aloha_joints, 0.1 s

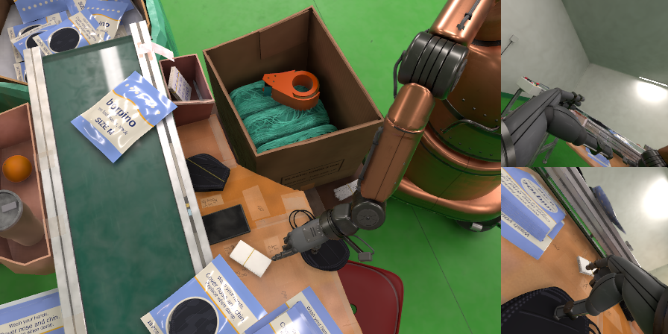R joints 10 75 -13 68 73 -38 -47, 630 -370 643, 12 -19 -97, 59 -77 23, 58, tips 20 -7 103, 13 89 104, 5 37 63, -8 34 55. L joints 32 63 8 102 102 80 -106, 526 121 856, 15 -99 5, -92 -16 -36, 81, tips 13 10 103, 18 -89 104, 3 -89 105, -11 -90 102. Torso joints 20. Camera 928 -362 1731, -39 -15 -91, -35 94 0
[0.557, 1.098, 0.133, 1.777, 1.777, 1.400, -1.845, 1.00, 0.013, 0.010, 0.103, 0.018, -0.089, 0.104, 0.003, -0.089, 0.105, -0.011, -0.090, 0.102, 0.168, 1.315, -0.220, 1.193, 1.267, -0.656, -0.815, 0.72, 0.020, -0.007, 0.103, 0.013, 0.089, 0.104, 0.005, 0.037, 0.063, -0.008, 0.034, 0.055, 0.020]

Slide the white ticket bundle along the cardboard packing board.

[0.556, 1.099, 0.134, 1.776, 1.778, 1.398, -1.845, 1.00, 0.013, 0.010, 0.103, 0.018, -0.089, 0.104, 0.003, -0.089, 0.105, -0.011, -0.090, 0.102, 0.163, 1.356, -0.243, 1.149, 1.223, -0.688, -0.767, 0.62, 0.017, 0.000, 0.105, 0.013, 0.090, 0.103, 0.005, 0.037, 0.062, -0.008, 0.034, 0.055, 0.020]
